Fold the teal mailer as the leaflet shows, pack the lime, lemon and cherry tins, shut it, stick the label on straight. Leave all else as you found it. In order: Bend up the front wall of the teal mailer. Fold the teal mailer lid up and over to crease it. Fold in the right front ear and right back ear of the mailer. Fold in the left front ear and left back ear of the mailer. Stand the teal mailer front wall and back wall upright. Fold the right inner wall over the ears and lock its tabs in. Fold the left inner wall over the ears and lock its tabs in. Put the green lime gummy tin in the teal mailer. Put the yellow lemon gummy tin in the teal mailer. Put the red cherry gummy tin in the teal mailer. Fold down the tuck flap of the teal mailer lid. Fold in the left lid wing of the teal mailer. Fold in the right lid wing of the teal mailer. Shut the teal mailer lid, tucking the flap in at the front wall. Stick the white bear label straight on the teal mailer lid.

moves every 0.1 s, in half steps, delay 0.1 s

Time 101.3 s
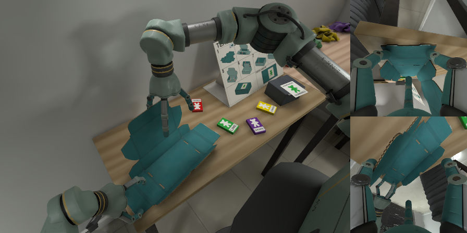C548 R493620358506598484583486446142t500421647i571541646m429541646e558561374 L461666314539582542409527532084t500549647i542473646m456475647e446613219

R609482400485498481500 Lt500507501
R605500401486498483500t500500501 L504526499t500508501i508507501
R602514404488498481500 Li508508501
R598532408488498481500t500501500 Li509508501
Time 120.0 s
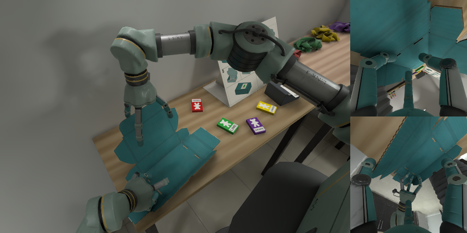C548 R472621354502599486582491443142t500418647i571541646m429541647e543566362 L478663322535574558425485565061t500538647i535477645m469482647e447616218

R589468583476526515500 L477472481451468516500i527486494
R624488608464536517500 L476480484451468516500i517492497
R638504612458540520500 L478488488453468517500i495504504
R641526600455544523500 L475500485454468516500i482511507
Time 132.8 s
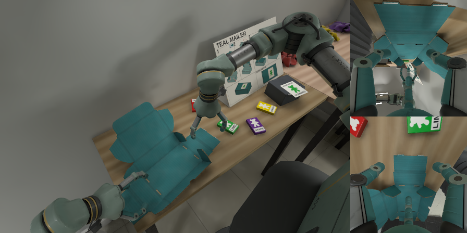C548 R523652373500600500527500404113t500436647i556532647m444532646e588574394 L466655314553565555415538537086t500551647i544475647m456475646e448614212

Rt500498500i501501500m499501500
Rt500494501i505503501m496503501
Rt500489501i510506501m490506501
Rt500487500i512507500m488507500
Rt500490499i509505499m491505499
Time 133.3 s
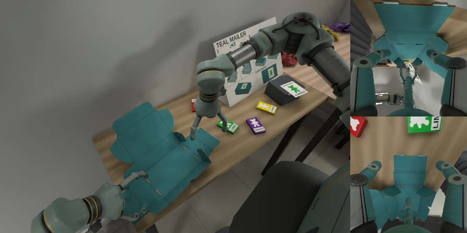C548 R523652373500600500527500404132t500426648i564537648m436537647e588574394 L466655314553565555415538537086t500551647i544475647m456475646e448614212

Rt500494499i505503499
Rm498501500
hold
hold
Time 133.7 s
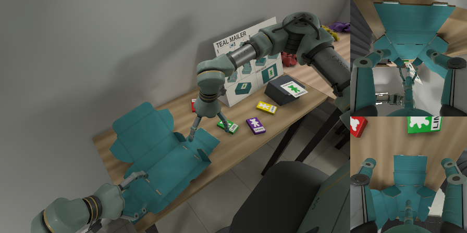C548 R523652373500600500527500404142t500418647i571541647m429541646e588574394 L466655314553565555415538537086t500551647i544475647m456475646e448614212

Lt500503500i503498500m497498500
Lt500518500i516491500m484490500
Lt500539493i534480493m466480494
Lt500548483i543475484m457475484
Lt500537482i535480482m465480482
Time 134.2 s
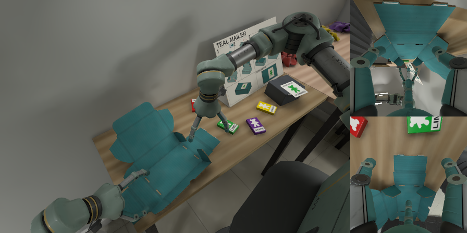C548 R523652373500600500527500404142t500418647i571541646m429541647e588574394 L466655314553565555415538537125t500571646i560465647m439465647e448614212

Lt500520487
hold
Lt500506494m498499498
Lt500501498
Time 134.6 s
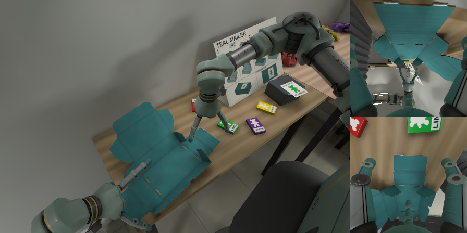C548 R523652373500600500527500404142t500418647i571541646m429541647e588574394 L466655314553565555415538537142t500608629i595445630m405445629e448614212

R504500496500502500500t500508500i493496500m507496500 L503498500501500499500
R507502490500506500500t500512500i489494500m511494500 L503504503504502496500
R510504488t500511500i490494500m509494500 L503510506507502493500
R509508489500506500500t500508500i491495500m509495500 L504514507509504492500
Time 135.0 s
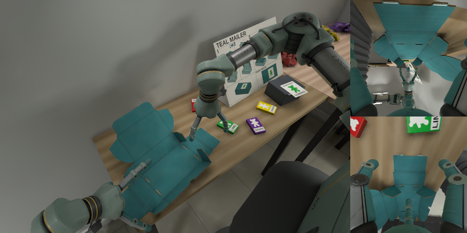C548 R524652373500600500526500404132t500426647i564537647m436537647e588574394 L466655314553564555415538537142t500609627i595445629m404445629e448615212

R506514495t500506500i490494500m509495500 L505516509510504490500
R503522497t500505500i490494500m509495500 L505514509509504492500
R503530500t500506500i490494500m509495500 L508512509509502492500
R503538500t500507500i496498500m509495500 L508508509507502493500
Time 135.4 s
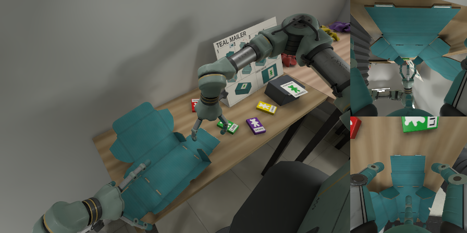C548 R524654372501600500524500403108t500435647i552530647m447531647e588575394 L466657315557559557418540541142t500609627i595445629m404445629e448618213

R503546500t500508500i496498500m503498500 L508508509507502493500
R504554499t500508500i496498500m503498500 L508506509506502495500
R503554500t500499500m503498500 L508504509506502495500
R501552499t500510499i482489497m519489497 L511502509504500496500
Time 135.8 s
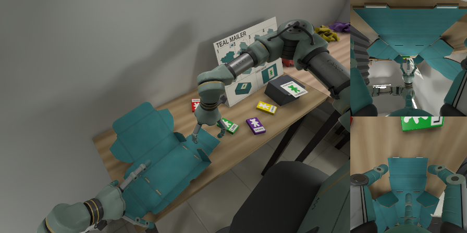C548 R524661372501600500524500403092t500445647i546527647m454527647e587580394 L467659317560555558420542543142t500609627i595445629m404445629e449621214

R501544499t500503500i499500500m501499500 L513500507504500496500
R503538497t500503500m496502500 L513498507504500496500
R503528500t500499500 L511498506
hold
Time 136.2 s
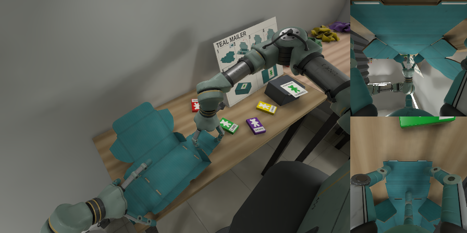C548 R524669372501600500524500403080t500449647i540524647m459523647e586585395 L468660318562552559421543544142t500609627i595445629m404445629e450622215

R506514500500500500500i503501500
Rm496502501
Rm495503501
Ri504502501m494503501
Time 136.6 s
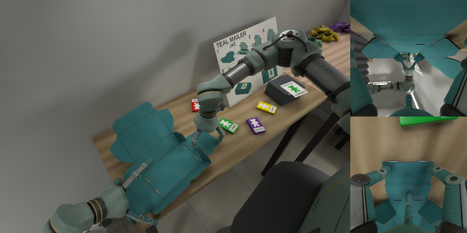C548 R524669372500600500524500403082t500449647i542525646m459524646e586586395 L469660319562551560422543545142t500609627i595445629m404445629e450623215

hold
Rm493504501
Ri505502501m492504501
L504498502
Ri506502502m491504502 L510498507
L514500512
Ri507503502m490505502 L515500513
Rm491504501 L512498510
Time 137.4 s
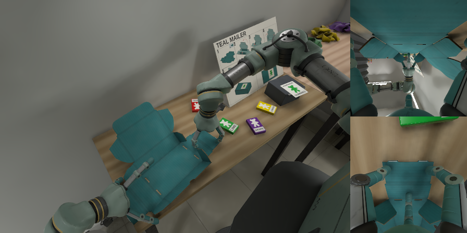C548 R524669372500600500524500403083t500449647i542525647m457525647e586586395 L470660320562551560422543545142t500609627i595445629m404445629e450623216

Rm491504500
Ri508503501
hold
hold
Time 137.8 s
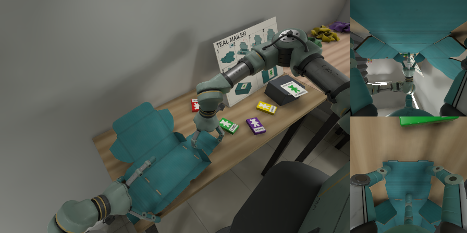C548 R524669372500600499524499403087t500449647i543525647m453527647e586586395 L471660321562551560422543545142t500609627i595445629m404445629e450624217

Rm496501501 L499498499t500492507i493504505m508504505
Ri508504501 L495498494499500501500t500488510i489506508m512507508
Ri509504501m498500501 L493498493497500503500t500489509i490506507m510506507
L495498494t500498502i491505507m510506508
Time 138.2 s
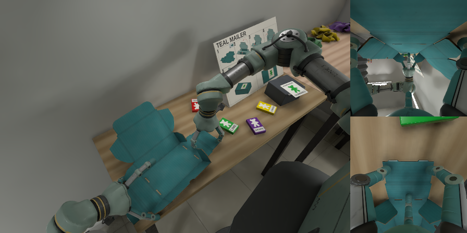C548 R524669372500600499524499403087t500449647i543525647m453527647e586585395 L470660320562551560422543545142t500601635i588449635m413450635e450624217

Ri509504500m499500500 L497498494497500506500t500502498i491505507m511506509
Rm499499500 L497496497i488507508m511506508
Rm500499500 L497496497497500506500i500500499m512507506
L499496499i503498497m512507503
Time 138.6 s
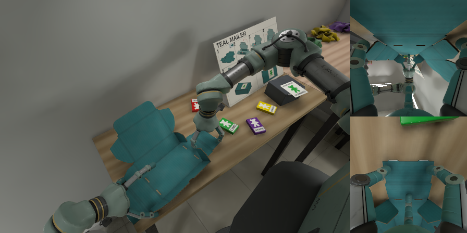C548 R524669372500600499524499403087t500449647i544525646m453527646e586586395 L469660319561553559421542544142t500601634i577455642m425457644e449623216

R508512500i509505501m501498501 L501498499496500504500
L501498499m511506501
Rm502498501 L503500500496500504500m510506500
Rm502497501 L504500502496500504500t500493505i493504504m508504502
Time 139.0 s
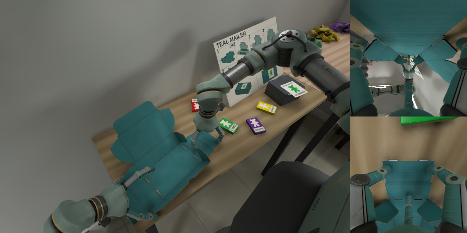C548 R524669372500600499524499403088t500449647i544525646m453527647e586586395 L469660319560555558420541544142t500601634i582453639m437464647e449622216

Rm503497501 L506502503496500504500t500478511i473516511m525515502
L506502503496500504500t500492506i496503504m502502499
Rm504497501 L504502504496500504500t500499501i502499499m499500499
Ri505503500m504496500 Lt500490504i487508504m513507498
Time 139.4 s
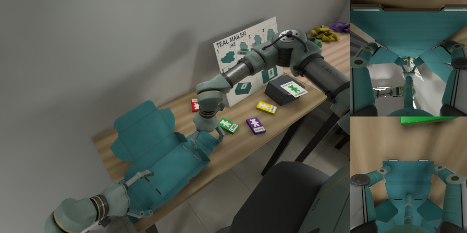C548 R524669372500600499524499403090t500449647i547527647m453527647e586586395 L469661319559558557419541542134t500588642i571459646m453473648e449621217

Ri504502500m505496500 L504498504497500503500t500461510i453527506m539522489
Ri503502500 L504498502t500454508i445532502m547527480
Ri501501501 Lt500465504i457525497m531518484
Rt500504500i493499501m505495501 L506498500500500500500t500471495i470517484m519511490
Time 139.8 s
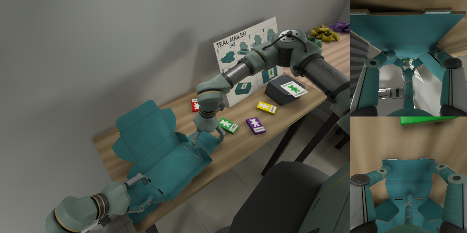C548 R524669372500600499524499403091t500449647i551527646m456527646e586586395 L469661319558559556418540542048t500553651i528484650m491495635e448620217

Rt500510499i484494500m510492499 L506498500t500508494i528483497m458476513
Rt500515498i477490498m517488498 Lt500522494i540476502m447470516
Rt500510499i480491498m515490498 Lt500527495
Rt500501500i487494499m505497500 Lt500514498
